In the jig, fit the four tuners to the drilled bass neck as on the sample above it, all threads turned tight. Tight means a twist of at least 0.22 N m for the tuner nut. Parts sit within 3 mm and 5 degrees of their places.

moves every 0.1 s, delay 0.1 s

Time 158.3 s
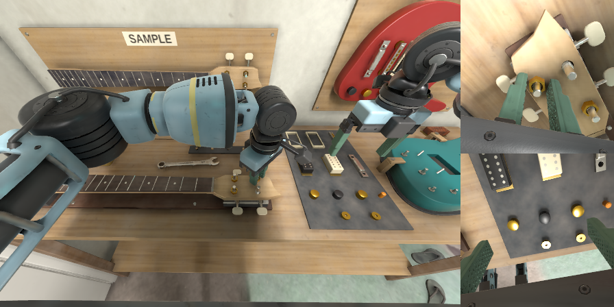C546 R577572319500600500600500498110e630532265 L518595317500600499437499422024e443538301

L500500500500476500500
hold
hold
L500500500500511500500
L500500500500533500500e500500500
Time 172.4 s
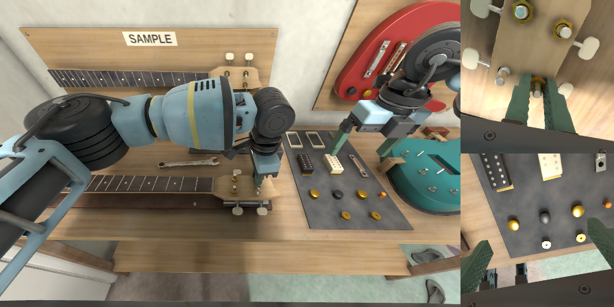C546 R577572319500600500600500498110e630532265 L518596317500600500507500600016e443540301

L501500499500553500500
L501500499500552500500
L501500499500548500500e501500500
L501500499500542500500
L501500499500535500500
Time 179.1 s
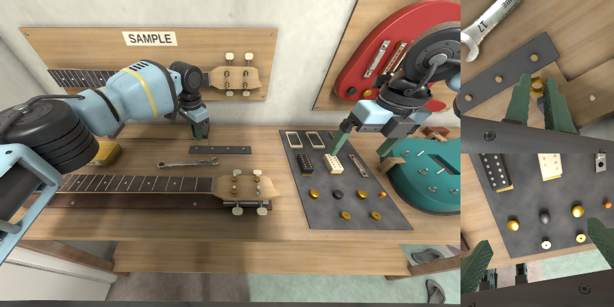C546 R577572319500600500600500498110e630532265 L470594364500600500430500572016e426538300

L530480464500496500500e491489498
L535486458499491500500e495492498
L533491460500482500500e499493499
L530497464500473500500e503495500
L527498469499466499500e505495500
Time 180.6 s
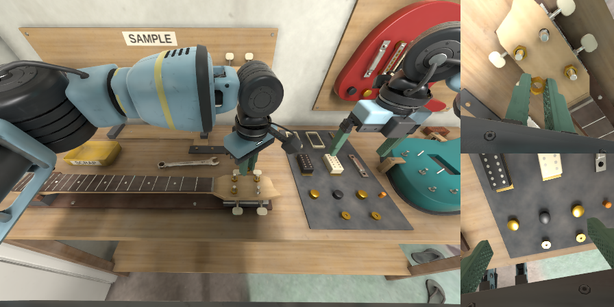C546 R577572319500600500600500498110e630532265 L513584313500600500431500427016e438529300

L513503484500479499500e510496499
L508508490499486500500e508501500
L503512496499493500500e504503501
L501509499e501503500
Le499501500
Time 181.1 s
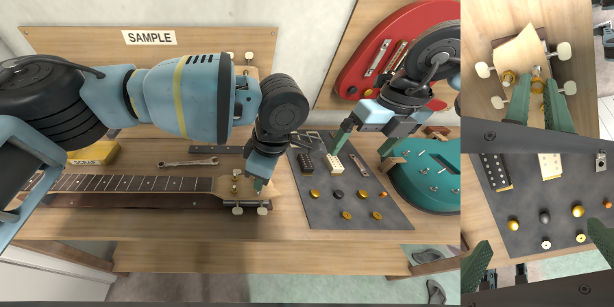C546 R577571319500600500600500498110e630531265 L518587307500600500455500411016e441527299

hold
hold
hold
hold
L500500501
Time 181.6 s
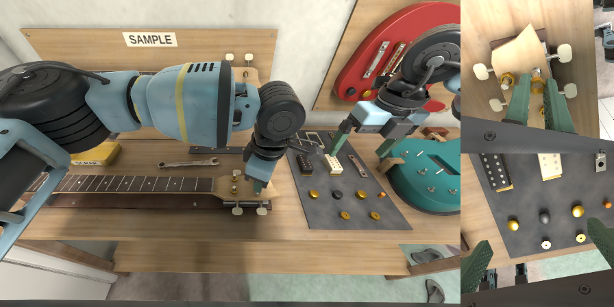C546 R577572320500600500600500498110e630532265 L518589307500600500455500411016e441529300

L501502502
L501505502
L501506501
L500505500501500500500
L500505499
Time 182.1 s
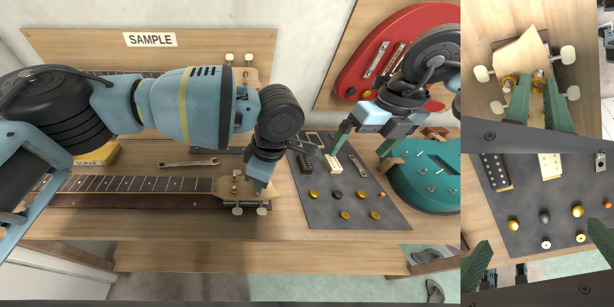C546 R577572320500600500600500498110e630532265 L518591308500600500455500411016e442530300

L500506500
L500506500
L500506500
L500506500
L500505500
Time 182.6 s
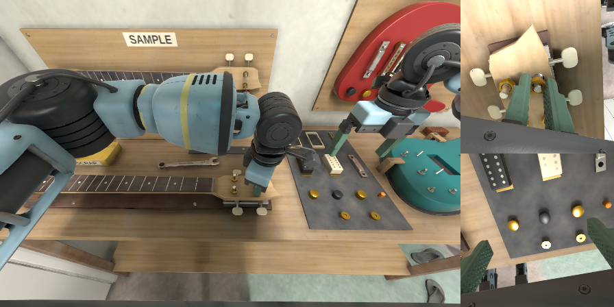C546 R577572320500600500600500498110e630532265 L518594308500600500455500411016e442532300

L500505500
L500504500
hold
hold
L500501500500525500500
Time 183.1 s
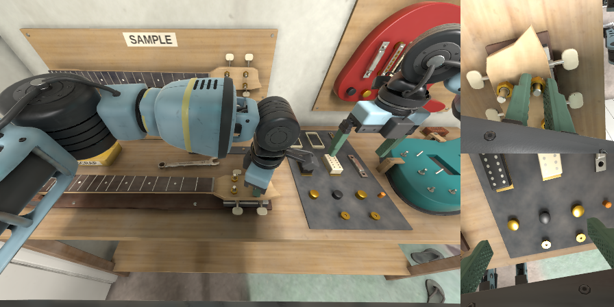C546 R577572320500600500600500498110e630532265 L518596308500600500455500411016e442533301

L500500500500549500500
L500500500500559500500e501504501
L500499500500559500500
L500499500500559500500e499501500
L500499500500560500500
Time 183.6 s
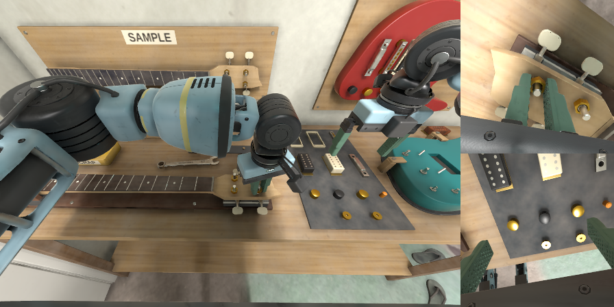C546 R577571319500600500600500498110e630532265 L518594307500600500402500482016e441534300

L500499500500558500500
L500499500500557500500
L500499500500557500500e499500500
L500499500500556500500
L500499500500556501500
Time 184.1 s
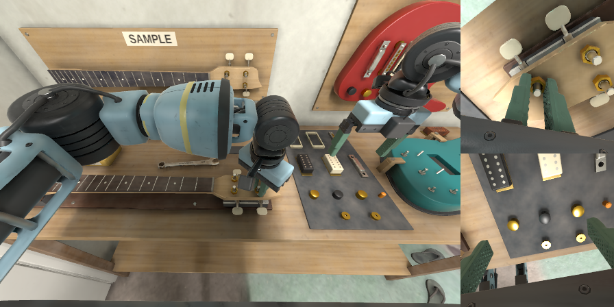C546 R577572319500600500600500498110e630532265 L518595307500600500438501579016e441537301

L500499500500556500500
L500499500500557500500e499500500
L500499500500556500500
L500499501500556500500
L500499501500556500500e500501500
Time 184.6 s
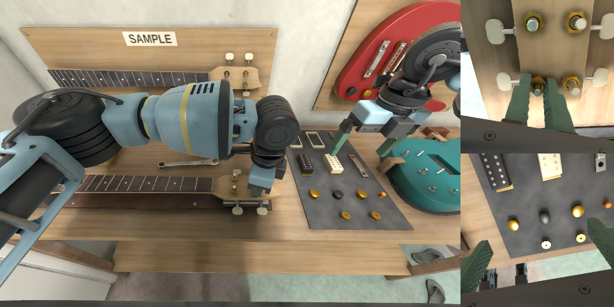C546 R577572319500600500600500498110e630532265 L518595307500600499538501592016e441538301

L500499500501557500500
L500499500501557500500
L500499500500556501500e501500500
L500499500500556501500
L500499500500558500500
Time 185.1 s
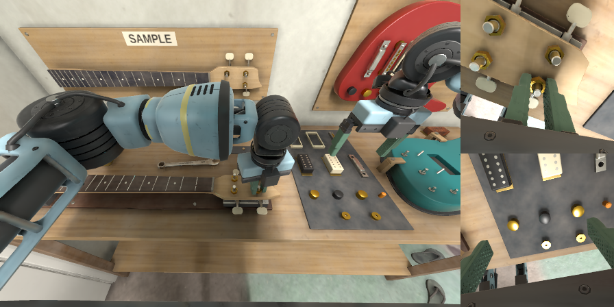C546 R577572319500600500600500498110e630532265 L518595308500600500599500512016e441539301

L500499500500559500500e500500500
L500499500500559500500
L501499500500559500500
L501499500500550500510e501499500
L500499500501527500508
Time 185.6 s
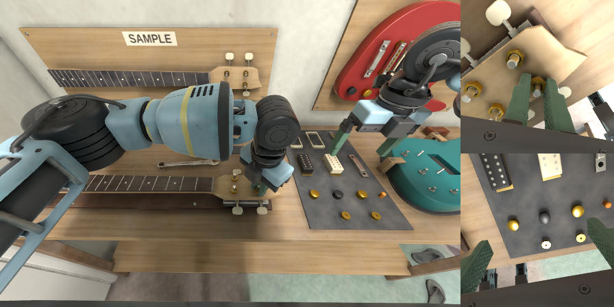C546 R577572319500600500600500498110e630532265 L518595308500600500550500413024e442540301

hold
hold
L500501500500491500500
L500501500500469500500
L500500500500451500500
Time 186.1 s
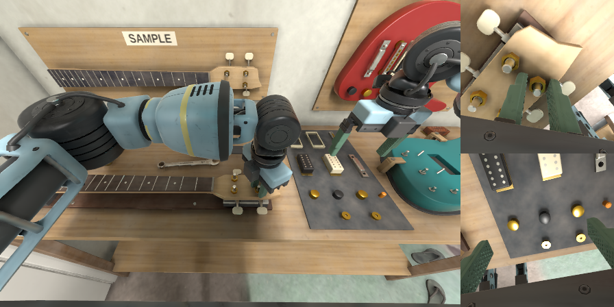C546 R577571319500600500600500498110e630532265 L518595308500600501554500416024e441540301

L500499500500445499500e500497500
L500500500500443499500
L499500500500443500500
L499500500500443500500e500498500
L500500500500444500500
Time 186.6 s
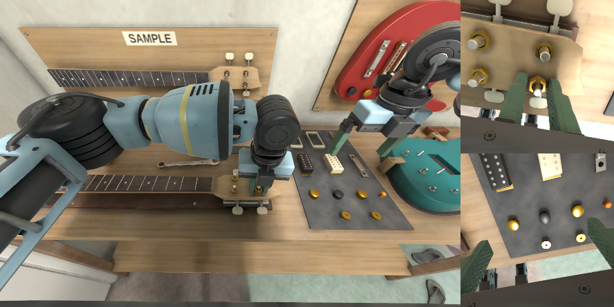C546 R577571319500600500600500498110e630532265 L518595308500600500600500504024e441539301

L500500499500444500500e501498500
L500500499500444499500
L500499500500444499500e500497500
L500499500500443500500
L500500500500443500500e500495499
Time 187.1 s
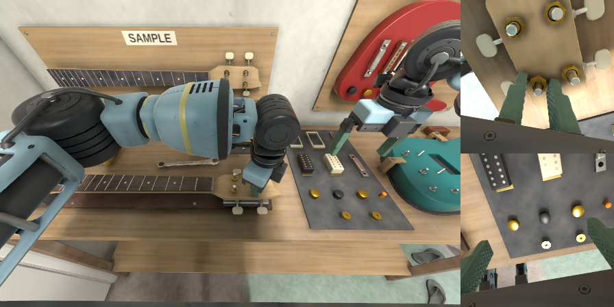C546 R577571319500600500600500498110e630532265 L518595307500600500536500593024e441538301

L500500500500443500500
L500500500500443500500
L500501499500443500500e499497500
L501499500500444499500
L500499500500444499500
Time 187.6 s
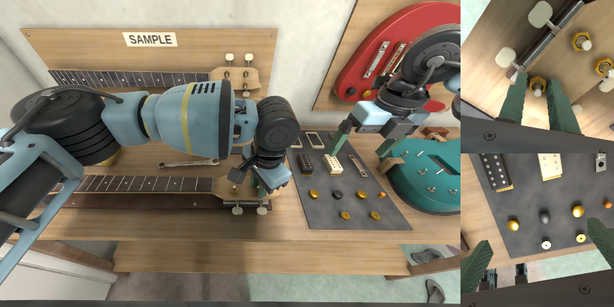C546 R577572319500600500600500498110e630532265 L518595307500600500444500583024e441537301

L500499500500443500500e501497500
L500500500500443500500
L500500500500442500500e500494499
L500499500500441500500
L500500500500441500500
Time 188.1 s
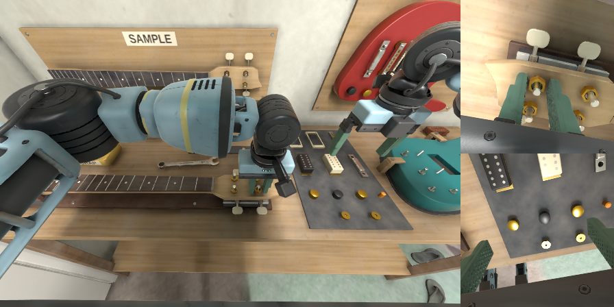C546 R577572320500600500600500498110e630532265 L518595308500600500401500489024e441536301

L500501500500441500500e500497500
L500499500501441500500
L500499500501452500476
L500499500500475499500
hold
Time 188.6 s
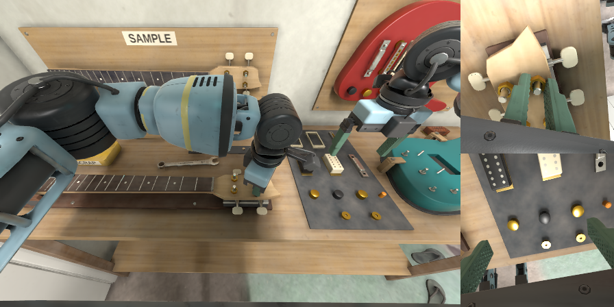C546 R577571319500600500600500498110e630532265 L518594307500600500454500411016e442533300

hold
L500501500500512500500
L500501500500535500500e501500500
L500501500500552500500
L500501500500558500500
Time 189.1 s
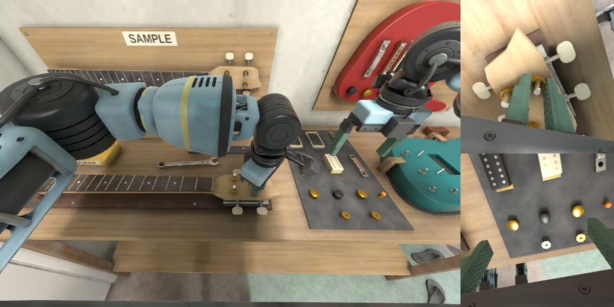C546 R577572319500600500600500498110e630532265 L518595307500600500428500430016e442533300

L500501500500559501500e499503500
L500501500500558501500
L500501501500557500500
L500501501500556500500
L501501501500556501500e500501500
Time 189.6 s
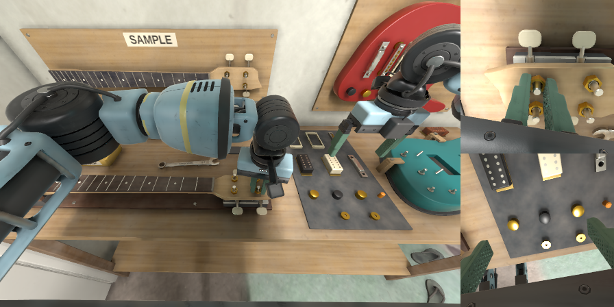C546 R577572320500600500600500498110e630532265 L518595308500600500405500532016e441536301

L501501500500556501500
L501501500500557501500
L501501500500557500500
L501501500500556500500e499500500
L501501500500557500500
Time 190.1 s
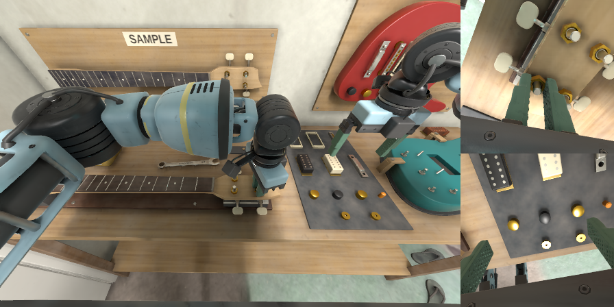C546 R577572319500600500600500498110e630532265 L518595308500600500481500598016e441538301

L501501500500557500500
L501501500500557500500
L501501500500556500500e501501500
L501501500501557500500
L501501500501557500500
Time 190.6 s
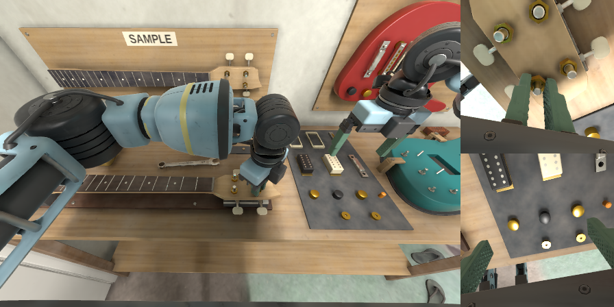C546 R577572319500600500600500498110e630532265 L518595308500600500583500556016e441539301

L501501500500557500500e501501500
L501501500500557500500
L501501500500557500500
L500501500500557500500
L500501500500557500500e499499500
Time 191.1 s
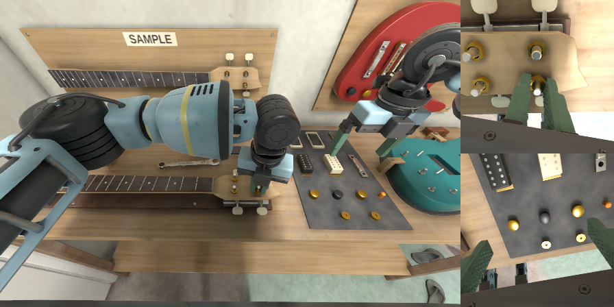C546 R577572319500600500600500498110e630532265 L518595308500600499589500454016e441540301

L500501500500556500500
L500501500500546500500
L500501500500524500500
L500501500500507500500
hold
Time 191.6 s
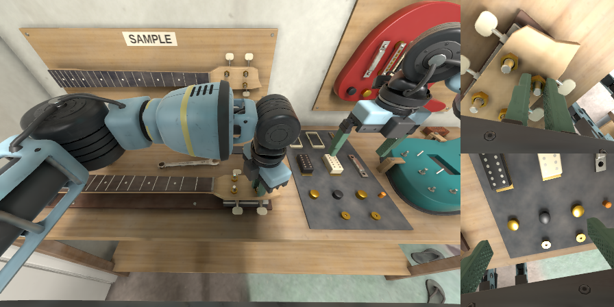C546 R577572319500600500600500498110e630532265 L518595308500600499544500410016e441540301

hold
L500501500500499500510
L500501500500499500509
hold
hold
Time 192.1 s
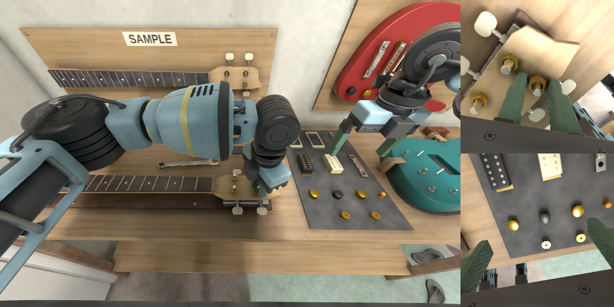C546 R577572319500600500600500498110e630532265 L518595308500600499544500410025e441540301

L500499500501489500500
L500499500501467500500
L500500500500450500500e499497500
L500500500500444499500
L500500500500444499500
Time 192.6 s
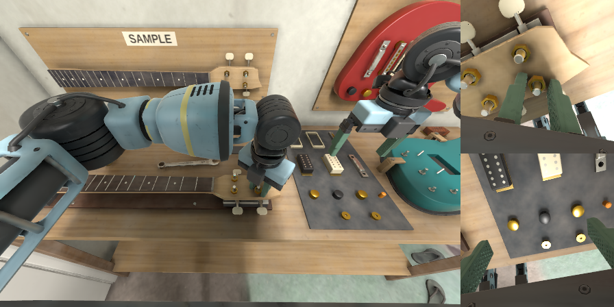C546 R577572319500600500600500498110e630532265 L518595307500600500589500455025e441539301

L500500500500444500500e501498500
L500500500500444500500
L500500500500444500500e501497500
L500500500500443500500
L500500500500443500500e501498500
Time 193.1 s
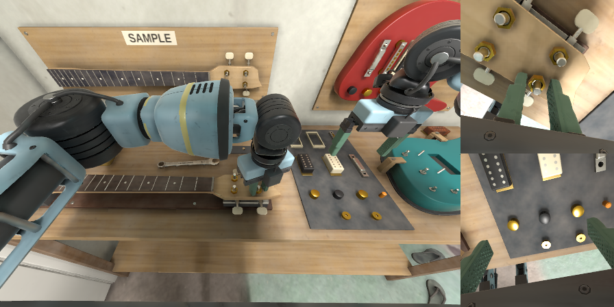C546 R577571319500600500600500498110e630532265 L518595307500600500588500547025e441538301

L500500500500444500500
L500500500500444500500e499495499
L500500500500443499500
L500500500500443499500
L500501500500443500500
